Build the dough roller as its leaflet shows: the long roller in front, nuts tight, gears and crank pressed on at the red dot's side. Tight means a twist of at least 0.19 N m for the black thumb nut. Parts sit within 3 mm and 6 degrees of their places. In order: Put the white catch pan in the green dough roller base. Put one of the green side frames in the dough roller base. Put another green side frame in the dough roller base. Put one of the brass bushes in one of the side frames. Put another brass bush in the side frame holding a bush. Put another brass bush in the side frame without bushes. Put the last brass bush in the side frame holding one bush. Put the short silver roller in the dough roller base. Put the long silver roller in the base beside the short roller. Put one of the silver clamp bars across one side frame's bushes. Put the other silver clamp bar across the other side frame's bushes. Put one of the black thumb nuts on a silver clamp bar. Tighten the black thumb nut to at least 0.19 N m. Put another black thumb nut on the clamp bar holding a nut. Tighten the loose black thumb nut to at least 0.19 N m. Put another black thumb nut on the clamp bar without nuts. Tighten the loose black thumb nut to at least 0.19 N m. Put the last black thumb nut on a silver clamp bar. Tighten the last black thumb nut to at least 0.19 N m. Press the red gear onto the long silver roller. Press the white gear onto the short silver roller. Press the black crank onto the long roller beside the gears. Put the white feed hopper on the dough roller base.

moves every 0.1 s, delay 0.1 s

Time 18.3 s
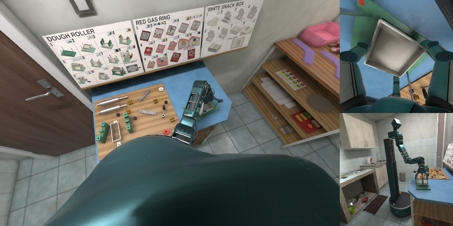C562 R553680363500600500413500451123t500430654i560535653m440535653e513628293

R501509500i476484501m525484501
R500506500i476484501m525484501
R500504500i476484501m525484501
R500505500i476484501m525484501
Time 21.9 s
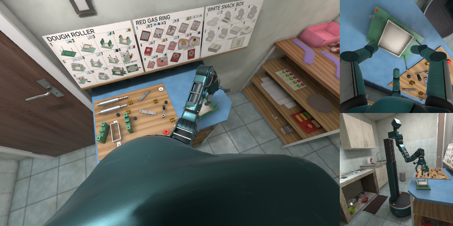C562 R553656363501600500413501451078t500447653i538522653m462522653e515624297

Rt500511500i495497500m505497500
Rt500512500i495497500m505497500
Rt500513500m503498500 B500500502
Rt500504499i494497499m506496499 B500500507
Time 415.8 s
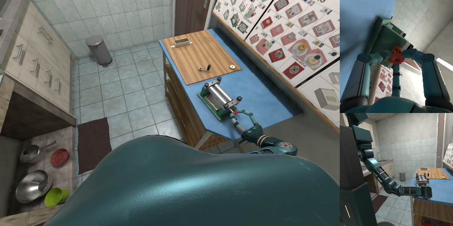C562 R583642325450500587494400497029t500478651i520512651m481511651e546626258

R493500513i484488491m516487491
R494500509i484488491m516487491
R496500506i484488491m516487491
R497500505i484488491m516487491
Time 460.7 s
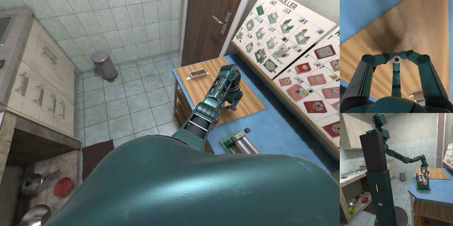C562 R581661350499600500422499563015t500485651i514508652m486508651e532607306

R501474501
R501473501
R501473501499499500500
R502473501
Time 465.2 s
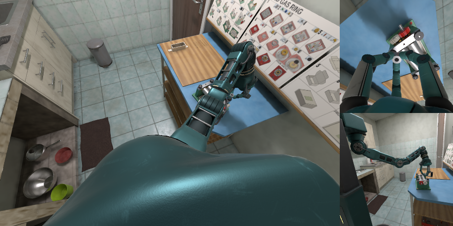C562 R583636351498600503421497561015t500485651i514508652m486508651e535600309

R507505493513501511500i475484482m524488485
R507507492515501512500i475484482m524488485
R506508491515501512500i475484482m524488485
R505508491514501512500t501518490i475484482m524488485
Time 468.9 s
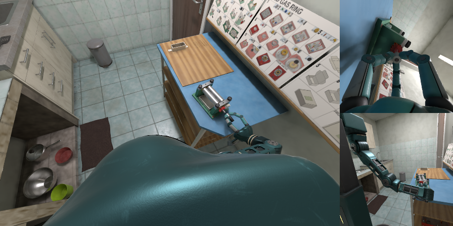C562 R582657330449500586500400500015t500485651i514508651m486508651e549623262

R497500505t501518490i476484482m524489485
R498500505499499499500t501518490i476484482m524489485
R498500503t501518490i476484482m524489485
R498500503t501518490i476484482m524489485
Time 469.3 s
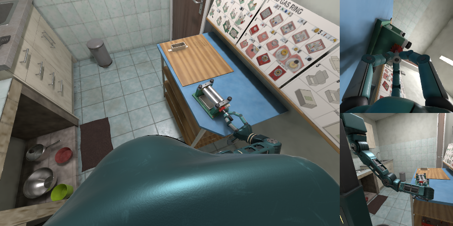C562 R581657331449502586500400502015t500485651i514508651m486508651e549623263

R497500503t501518490i476484482m524489485
R498500503t501518490i476484482m524489485
R498500502t501518490i476484482m524489485
Rt501518490i476484482m524489485
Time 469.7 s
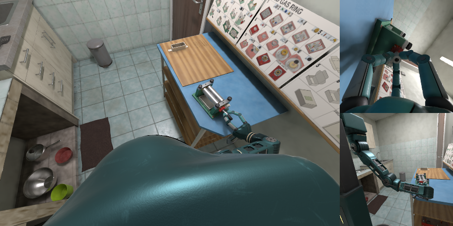C562 R580657332448502586499400502015t500485651i514508651m486508651e548623263

Rt501518490i476484482m524489485
Rt501518490i476484482m524489485
Rt501518490i476484482m524489485
R499500502t501518490i476484482m524489485
R497500505t501518490i476484482m524489485
R495499508t501518490i476484482m524489485
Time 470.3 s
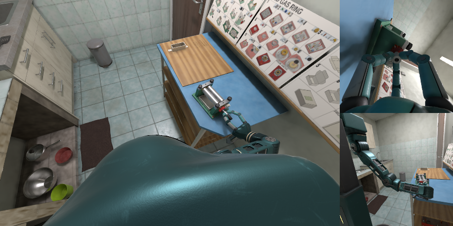C562 R580657333448502586499400502015t500485651i514508651m486508651e548623264

R495499508t501518490i475483482m524489485
R495500507t501518490i475483482m524489485
R496500506t501518490i475483482m524489485
R497500504t501518490i476483482m524489485
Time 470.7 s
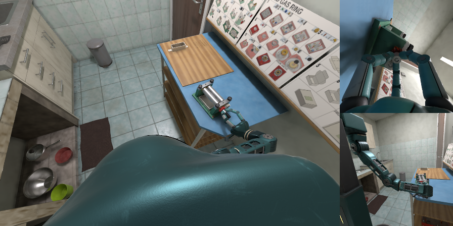C562 R578657336448502586499400502015t500485651i514508651m486508651e547624265

Rt501518490i475483482m524489485
R499500501t501518490i475483481m524489485
R500500499t501518490i475483481m524489485
R501500497t501518490i476484482m524489485
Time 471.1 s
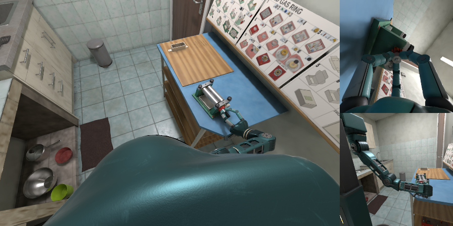C562 R577657337448502586499400502015t500485651i514508651m486508651e546624265

R502500496t501518490i475483481m524489485
R502500495t501518490i475483481m524489485
Rt501518490i475483481m524489485
Rt501518490i475483481m524489485
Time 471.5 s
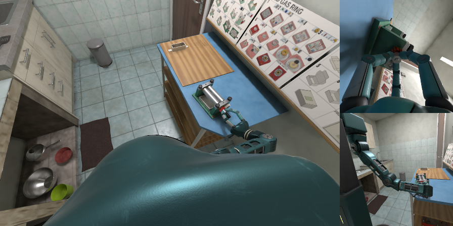C562 R578657336448502586499400502015t500485651i514508651m486508651e547624265

Rt501518490i475483481m524489485
Rt501518490i475483481m524489485
Rt501510495i485490491m514494493
Rt500501500i498499500m502499500
Rt500499500i501500500m499500500
Rt500499500i501501500m499501500
Rt500498499i501501499m499501499
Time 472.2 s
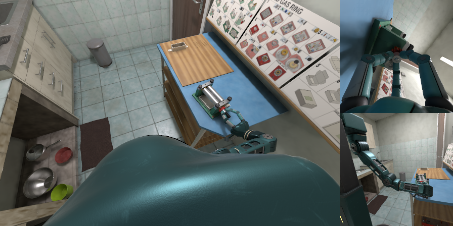C562 R578657336448502586499400502019t500483652i516509652m484509653e547624265

Rt500498499i502501499m499501499
Rt500496499i503502499m497501499
Rt500497500
Ri502501500
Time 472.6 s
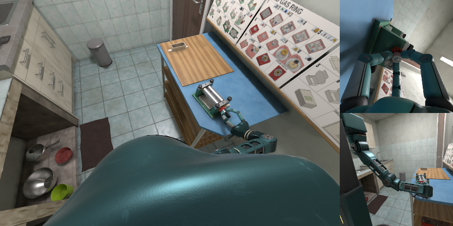C562 R578657335448502586499400502024t500480651i518510651m482510651e547624265

Rt500498501i501501501m499501501
R501499498t500498501i501501501m499501501
R505499493t500498501
R507496489t500493500i505503500m495503500
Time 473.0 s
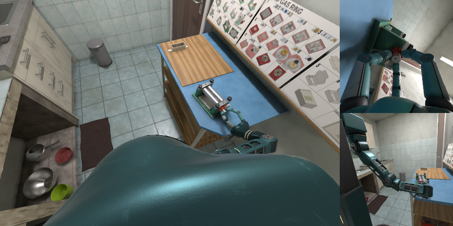C562 R579657334448502586499400502029t500478652i520511652m480512652e548623264

R508490488t500488500i510506500m490506500
R506483490501500500500t500484500i514508500m486508500
R503477495t500483500i516509500m484509500
R500474499501501500500t500483500i516509500m484509500
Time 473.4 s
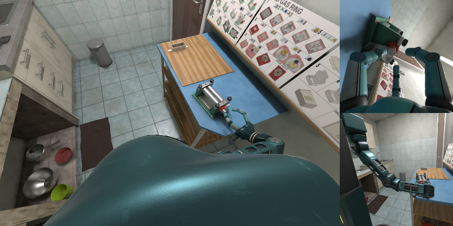C562 R581652331449502586499400501055t500463652i531518652m469518652e548623263

R500473501t500487500i512507500m488507500
R500473501502500500500
R500472501502500500500
R500472501
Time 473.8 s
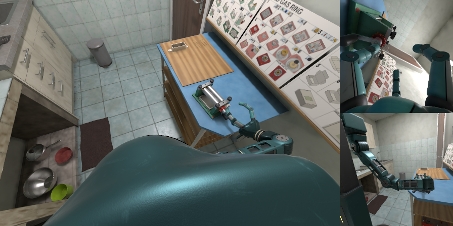C562 R582641331449501586499400500086t500448652i544526652m456526652e547624262

R500473501501500500500
R500473501502500500500
R501473501
R501475501
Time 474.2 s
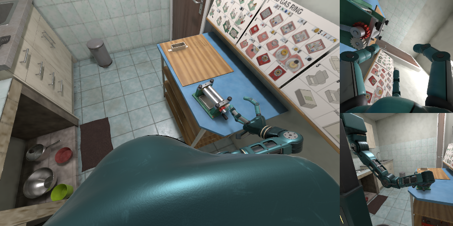C562 R582630331450499587498400498087t500448652i545526652m455526652e548624262

R501479501501500500500
R500486500
R500493500501500500500
hold
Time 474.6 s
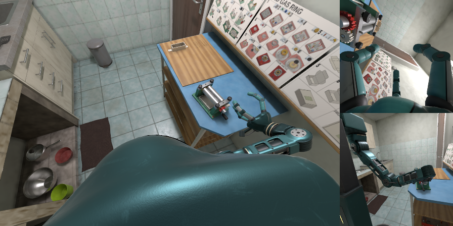C562 R582622331450499587498400498087t500448652i545526652m455526652e549622263

hold
hold
B501500500
B506500500
R499500500 B514500500
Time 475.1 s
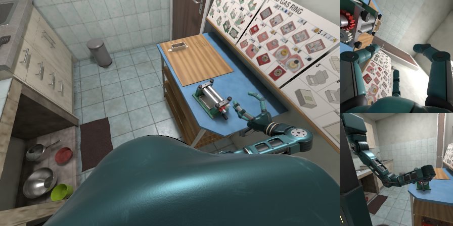C562 R582622331450498587498400497087t500448652i545526652m455526652e549622263

B523500500
B531500501
B539500501
B546500501
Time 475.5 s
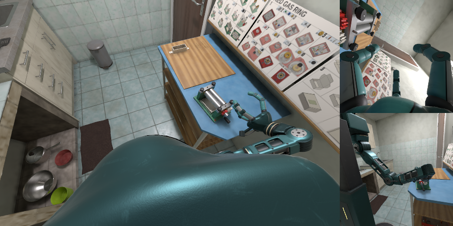C561 R582622332450498587498400497087t500448652i545526652m455526652e549623263

B553500501
B558500501
B563500501
B567500502
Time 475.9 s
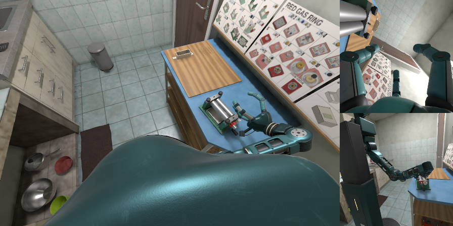C561 R582622332450498587498400497087t500448652i545526652m455526652e549623263

B571500502
B573500502
B575500501
B576500502
